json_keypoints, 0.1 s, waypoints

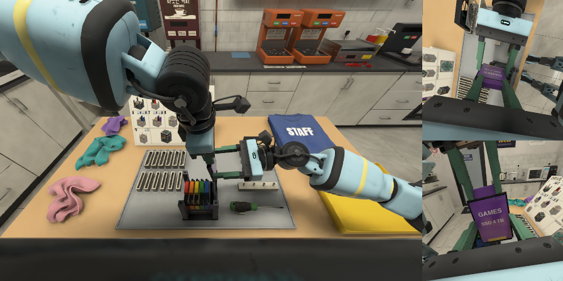R 372 -16 228, 1 99 -17, 99 1 17, 69. L 360 4 292, 18 -16 -97, -98 -1 -18, 39. Base. Head 0 46. Camera 117 0 586, 69 0 -72, 0 -100 0
{"right": {"points": [369.8, -134.2, 248.3, 327.7, -16.6, 220.7, 415.3, -15.3, 235.9]}, "left": {"points": [338.3, 23.1, 408.8, 330.7, 4.3, 286.9, 388.7, 4.6, 297.4]}, "base": [0.0, 0.0, 0.000], "head": [0.002, 0.803]}

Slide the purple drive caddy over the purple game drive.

{"right": {"points": [368.2, -134.4, 248.4, 311.9, -16.4, 218.2, 430.2, -15.8, 238.4]}, "left": {"points": [338.2, 23.3, 408.9, 335.0, 4.3, 287.9, 384.2, 4.5, 296.9]}, "base": [0.0, -0.1, 0.000], "head": [0.020, 0.799]}
